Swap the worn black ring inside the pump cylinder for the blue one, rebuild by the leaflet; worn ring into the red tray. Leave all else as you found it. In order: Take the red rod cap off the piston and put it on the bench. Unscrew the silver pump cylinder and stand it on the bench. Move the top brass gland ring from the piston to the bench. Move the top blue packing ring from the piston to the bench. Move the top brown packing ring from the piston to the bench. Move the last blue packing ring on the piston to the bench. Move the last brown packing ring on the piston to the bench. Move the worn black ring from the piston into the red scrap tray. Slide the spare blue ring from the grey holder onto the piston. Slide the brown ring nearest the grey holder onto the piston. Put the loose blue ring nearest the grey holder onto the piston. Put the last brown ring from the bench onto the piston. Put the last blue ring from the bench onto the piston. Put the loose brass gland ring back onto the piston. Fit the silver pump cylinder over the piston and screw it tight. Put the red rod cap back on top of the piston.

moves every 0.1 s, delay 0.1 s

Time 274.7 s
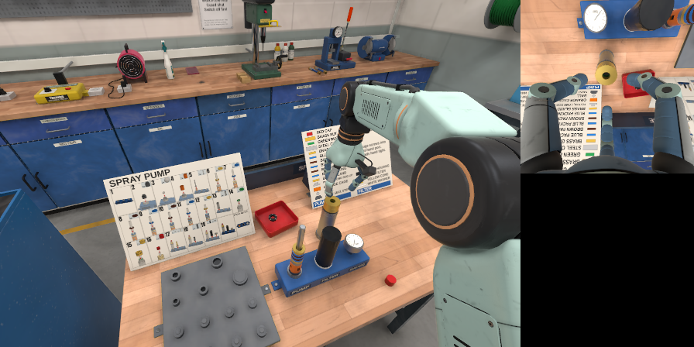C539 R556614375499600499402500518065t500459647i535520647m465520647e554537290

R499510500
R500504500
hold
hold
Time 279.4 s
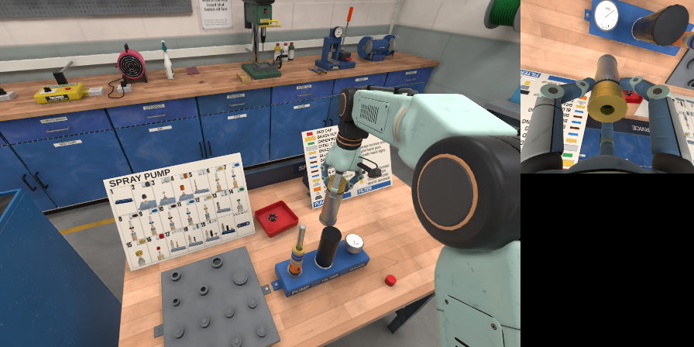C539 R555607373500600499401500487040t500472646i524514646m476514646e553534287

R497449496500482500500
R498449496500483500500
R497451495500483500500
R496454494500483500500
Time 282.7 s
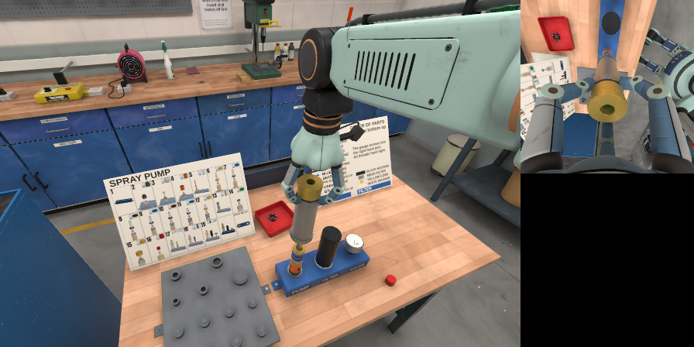C539 R525585335500600500495500400040t500472646i524514646m476514646e549514252

R500517499
R500510499
R500506500
R500505500
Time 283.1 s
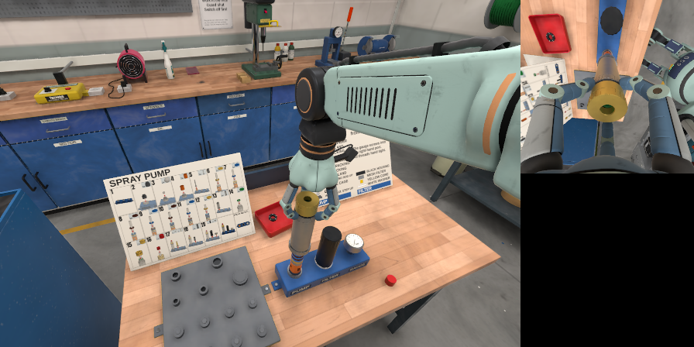C539 R525593335500600500495500400040t500472646i524514646m476514646e549514253

R500504499
hold
hold
hold
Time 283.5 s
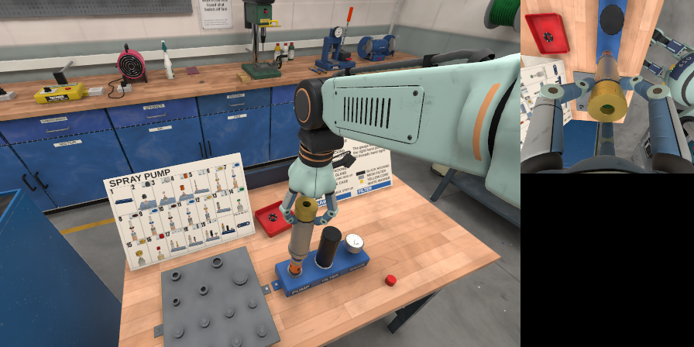C539 R525596335500600500495500400040t500472646i524514646m476514646e549514253

hold
R501503500
R501510500
R500517500
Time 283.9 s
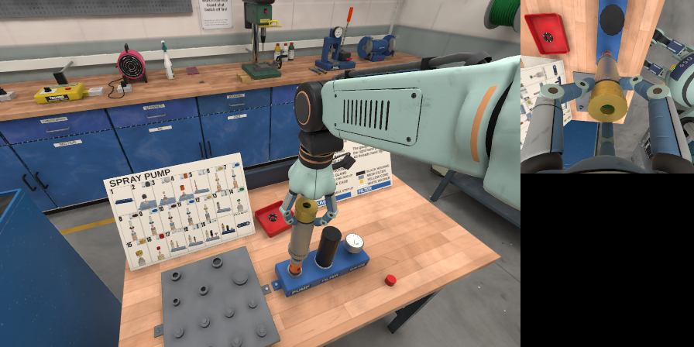C539 R525599335500600500495500400040t500472646i524514646m476514646e549514254

R499519499
R500518499
R500514499
R500511500
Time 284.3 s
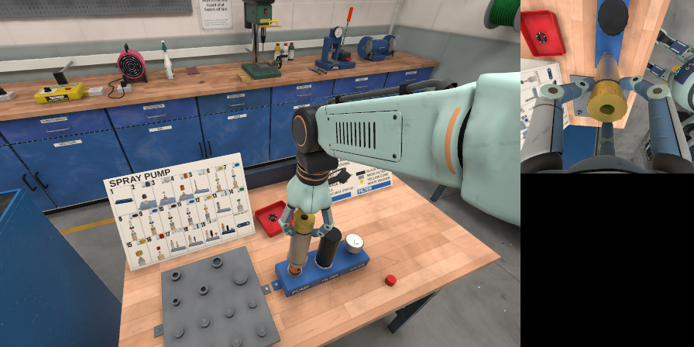C539 R525609335500600500495500400040t500472646i524514646m476514646e548515257

R500511500
R500513499
R500515499
R501513499
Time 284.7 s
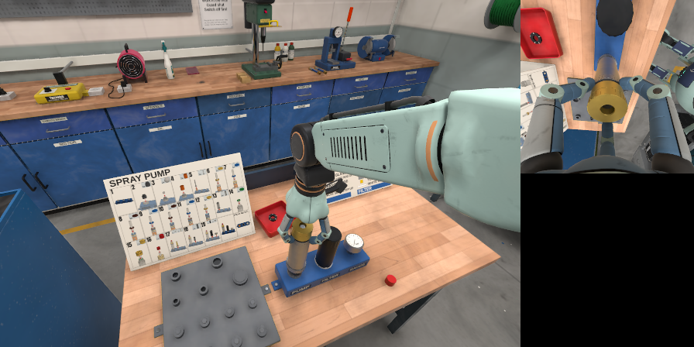C539 R525616335500600500495500400040t500472646i524514646m476514646e547516259

R501510500
R500506499
R500504499
R500503500
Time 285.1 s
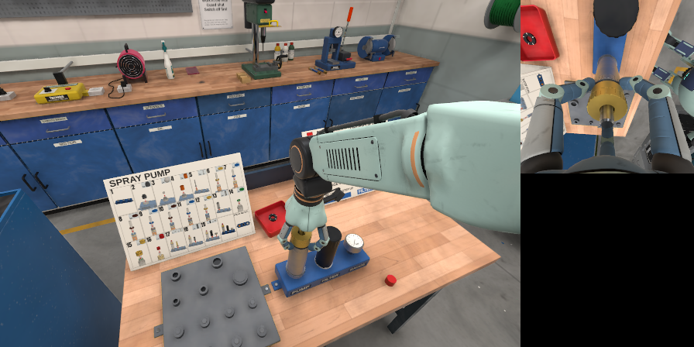C539 R525621335500600500494500400040t500472646i524514646m476514646e547517261

R500502500
R500499499
hold
Ri462478472m536478475
R500498499500499500500
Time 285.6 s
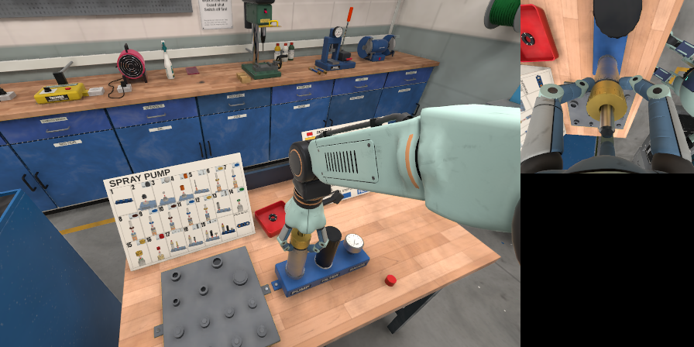C539 R525622335500600500495500400040t500471646i524513646m477513646e547518262

hold
hold
R500498499500523501500t500529485i465479475m534480477
R500498499500546501500t500523490i470482482m527484484
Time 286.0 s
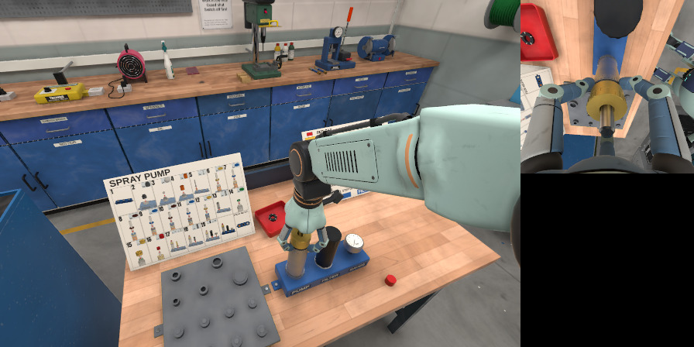C539 R525622335500600500471500404040t500471646i524513646m476514646e547518262

R500498499500553500500t500520492i474485486m523486488
R500498499500553500500t500517493i478487488m520487490
R500498499500553500500t500515495i480488490m518489492
R500498499500554501500t500512496i484490493m514491494
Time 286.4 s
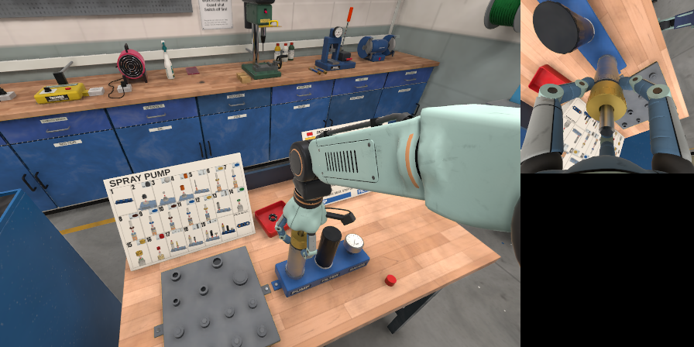C539 R525622335500600500411500455041t500470646i524513646m476513646e547518262

R500498499500554501500t500511497i487492494m512493495
R501498499500553500500
R500498499499553500500
R500499499499553501500
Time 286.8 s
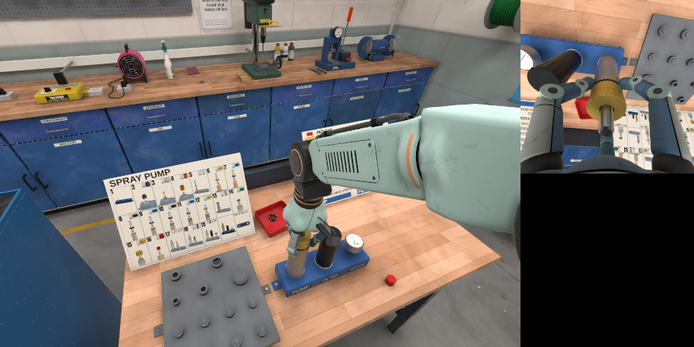C539 R525622335500600500403500523041t500470647i524514646m475514647e547518262

R500499499500554501500
R500498499500554500500
R500498499500554500500
R500499499500554501500
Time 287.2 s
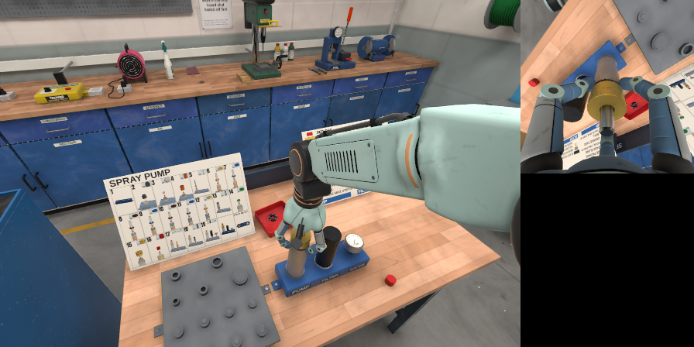C539 R525622335500600500450500587041t500471647i524514646m475514647e547518262

R500498498500554501500
R500498499500554501500i487490494
R500499499500554501500
R500498499500553501500
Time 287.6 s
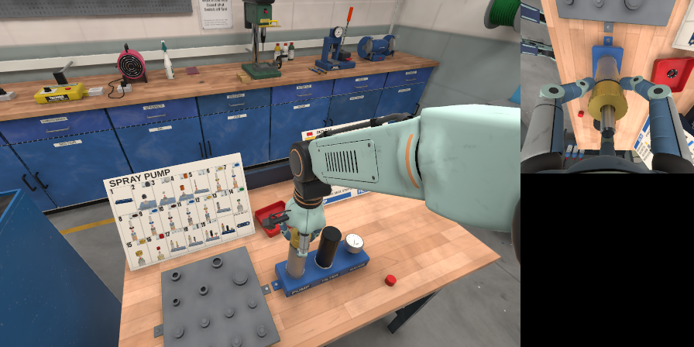C539 R525622335500600500530500595041t500471646i525515647m475515647e547518262

R500498499500554501500
R500499499500555501500
R500498499500554501500
R500498499500553500500
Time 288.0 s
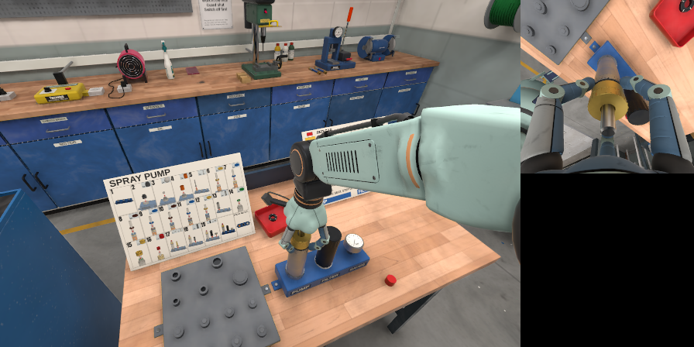C539 R525622335500600500594500534041t500471647i526514647m476515646e547518262

R500498499500554500500
R500498499500554501500
R500498499500554501500
R500498499500553500500i484491493m511491495
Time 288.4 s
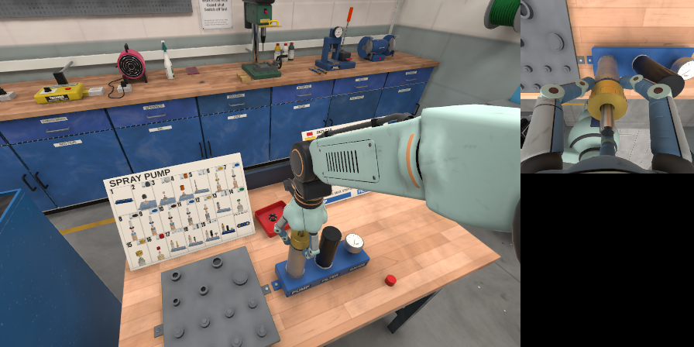C539 R525622335499600500593500464041t500471647i526513647m476515646e547518262

R500498499500554500500
R500502499500550500500t500508497i488494495m508493496
R500502499500531500500t500503499i496498499m503498499
Rt500499500i501501500m499501500
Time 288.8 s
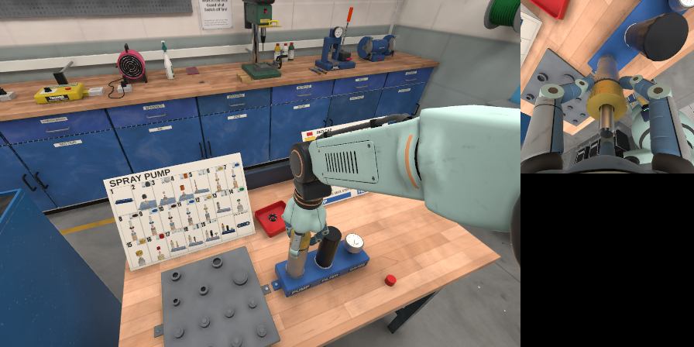C539 R525623335500600500551500414042t500469647i526513646m476514646e546518262

Rt500497500i503502500m498502500
Rt500496500i505503500m496503500
R500501500500500500500t500493500i507505500m492505500
R500500500t500495500i505504500m493504500
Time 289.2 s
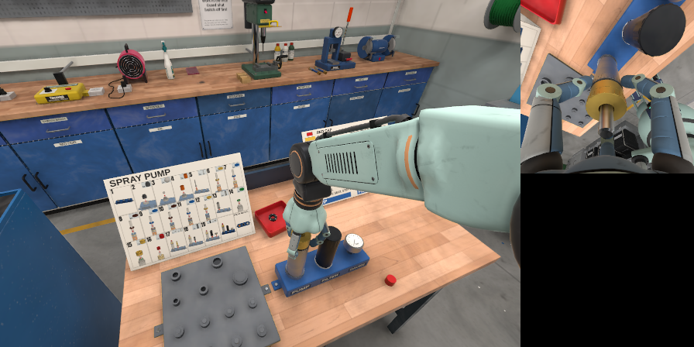C539 R525623335500600500550500413052t500465647i531516647m472517646e546518262

Ri502502500m496502500
Ri500501500
Rt500501500
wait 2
R500500501
R499500502500496500500
R499500501500477500500
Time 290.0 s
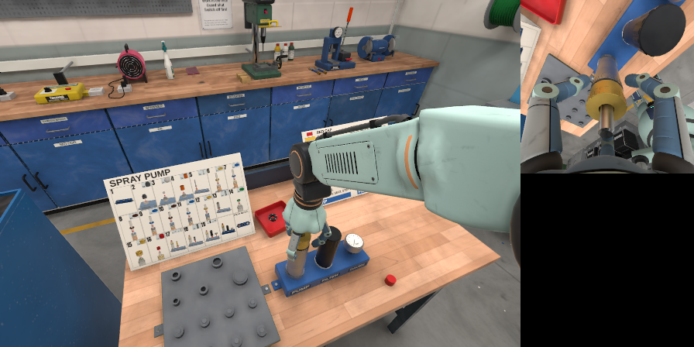C539 R525623335500600500550500414059t500463647i533519647m468519646e546518263

R500500500500456500500
R500500500500447499500
R500500500500446499500
R500500500500445500500
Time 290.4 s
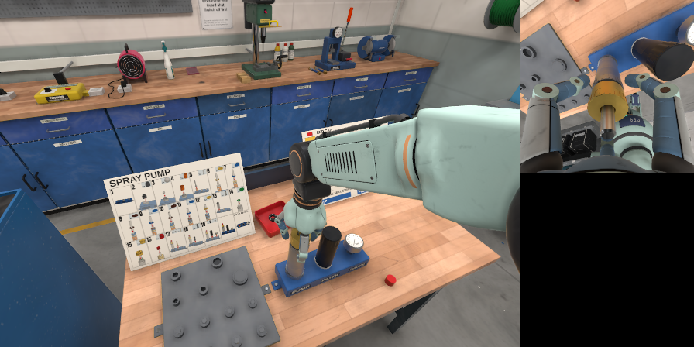C539 R525623335500600500592500462059t500463647i533519647m468519646e546518263

R500500500500445500500
R500500500500445500500
R500500500500445500500
R500500500500445499500
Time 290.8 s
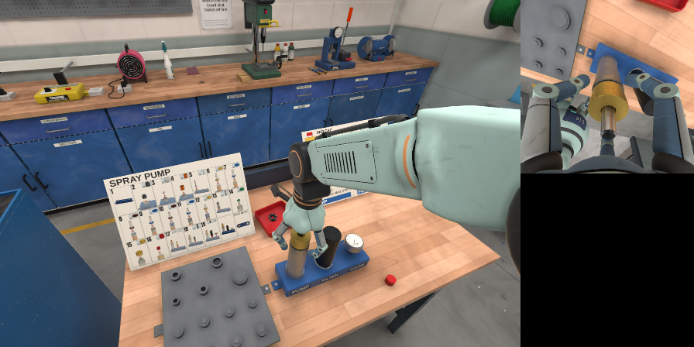C539 R525623335500600500586500551059t500463647i533519647m468519646e546518263

R500500500500445499500
R500500500500445500500
R501500501500445500500
R500500500500446499500
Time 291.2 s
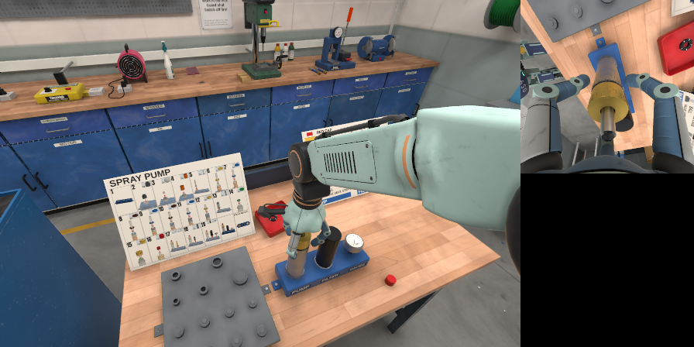C539 R525623335500600500518500598059t500463647i533519647m468519646e546518263

R500500500500446499500
R500500500500444500500
R500500500500446500500
R500500500500445499500
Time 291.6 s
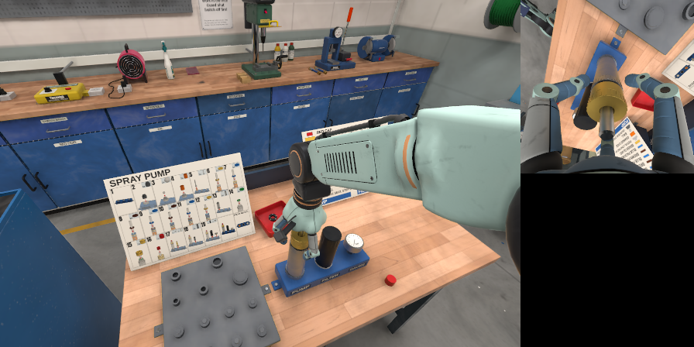C539 R525623335500600500449500586059t500463647i533519647m468519646e546518263

R500500500500445499500
R500500500500446499500
R500500500500446500500
R500500500500445500500
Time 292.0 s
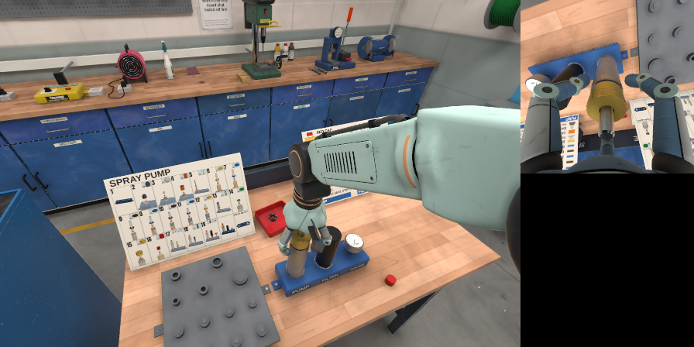C539 R525623335500600500402500521059t500463647i533519647m468519646e546518263

R500500500500444499500
R500500500500445499500
R500500500500445499500
R500500500500445500500
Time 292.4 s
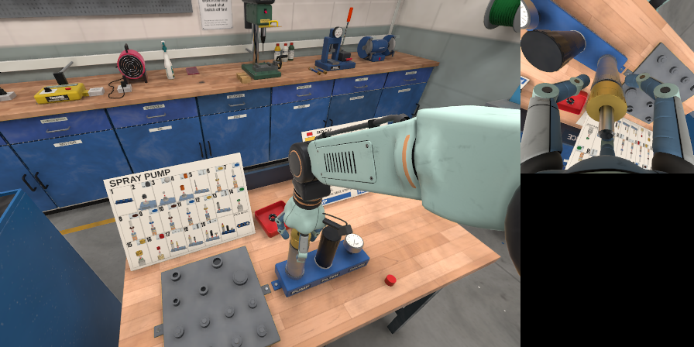C539 R525623335500600500420500440059t500463647i533519647m468519646e546518263

R500500500500446500500
R500500500500446500500
R500500500501450499500
R500500500501469500500
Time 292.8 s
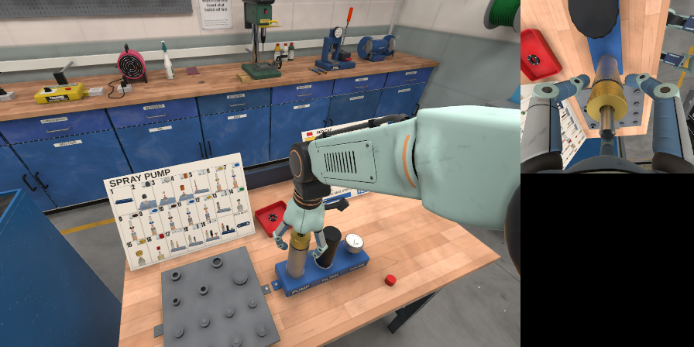C539 R525623335500600500489500401059t500463647i533519647m468519646e546518263

R500500500500489500500
hold
R500500500500500500500t500506500i495497500m504497500
hold
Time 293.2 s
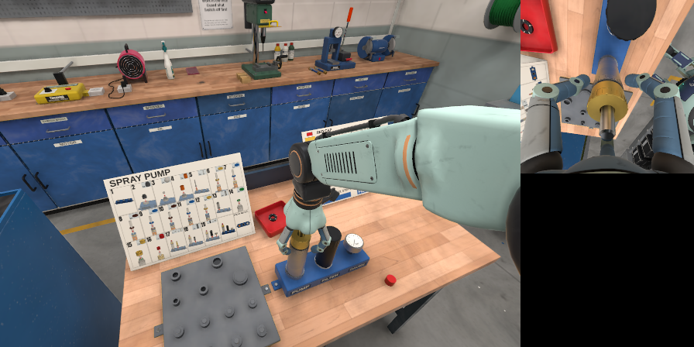C539 R525623335500600500508500400059t500463647i533519647m468519646e546518263

Rt500506500
Rt500506500i495497500m504498500
Rt500506500i495497500m504498500
Rt500503500m504498500
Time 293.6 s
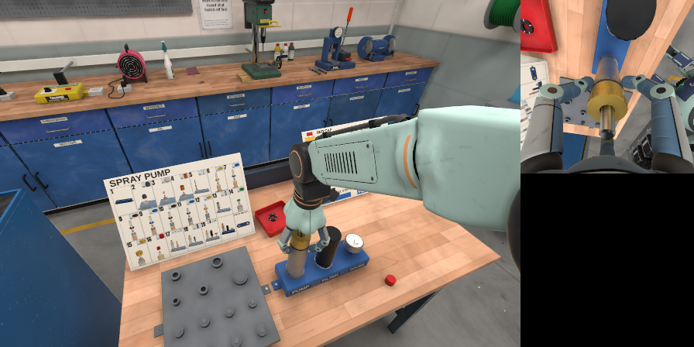C539 R525623335500600500508500400045t500471647i527516647m473515646e546518263

Rt500500499i500500499m504498500
Rt500504498i496498498m502499499
Rt500507498i493496498m504498499
Ri493496498
Rm504498499
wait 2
R500500499500523500500t500509497i490494497m508495497
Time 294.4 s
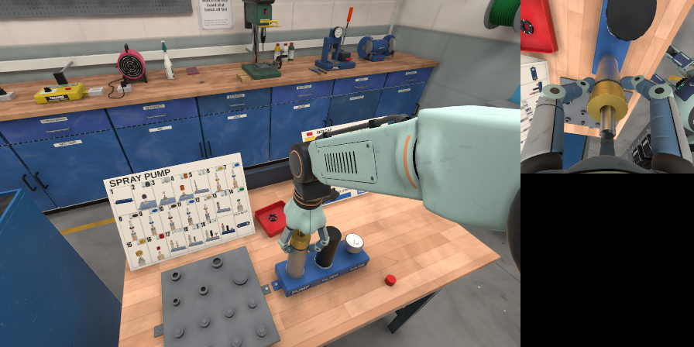C539 R525623335500600500507500400043t500472647i527515647m475515647e546518263

R500500499500546500500t500512496i485491495m513492495
R500500499500554501500t500513495i484491494
R500500500500554501500m513493495
R500500500499555501500
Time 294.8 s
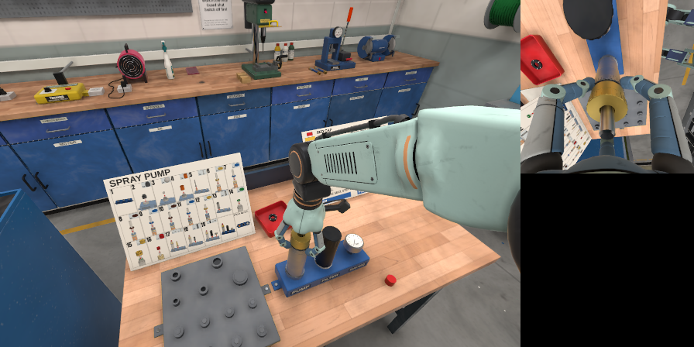C539 R525623335500600501446500416041t500472647i526514647m475514646e546518262

R500500499499555501500
R500500499500555500500
R500499499500555500500
R499499500500555501500
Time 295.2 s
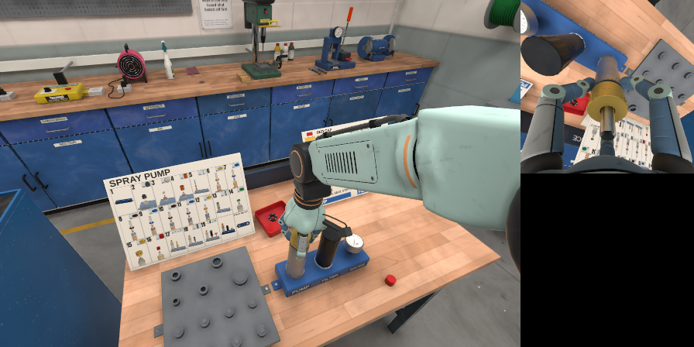C539 R525623335500600500400500495041t500472647i526515647m475514646e546518263

R499500500500555501500
R499500500500555501500
R499499500500555501500
R500499500500555500500
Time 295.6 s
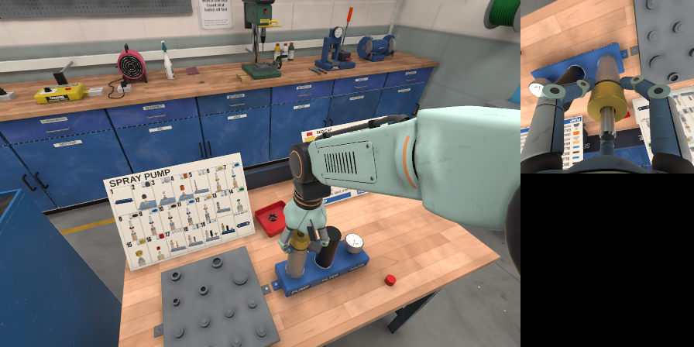C539 R525623335500600500422500562041t500472647i526515647m475514646e546518263

R500500500500555500500
R499500500500555501500
R500499500500555501500
R500499500500554501500
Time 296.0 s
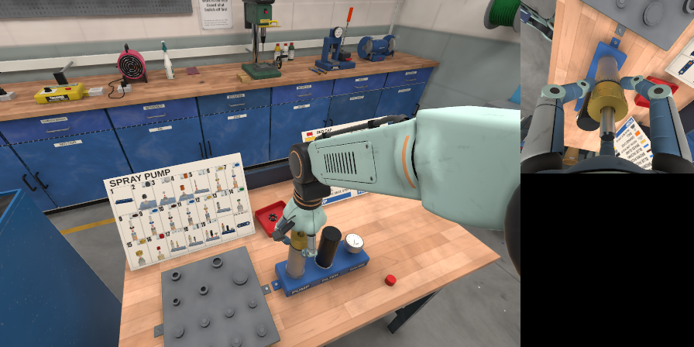C539 R525623335500600500494500600041t500473646i526515647m475514646e546518263

R500500500501555500500
R500499500501555500500
R500499500500555501500
R500500501500555501500
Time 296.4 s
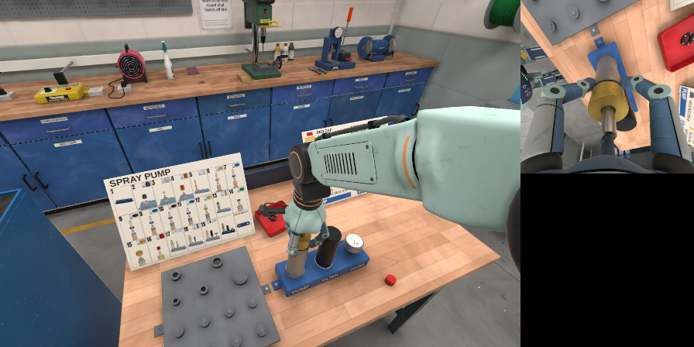C539 R525623335500600500570500572041t500473646i526515647m475515646e546518263

R500499500500555501500
R500499500500555501500
R501500500500555500500t500512496m513492494
R501499500500556500500
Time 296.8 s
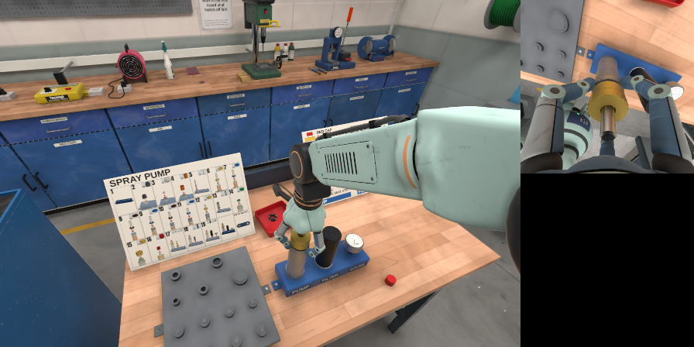C539 R525623335500600500600500496041t500472646i526515647m475514646e546518263

R500499500500555500500
R500499500500554501500
R500499500500551501500t500509497i489493496m510494496
R501499500500533500500t500503499i496498499m503498499
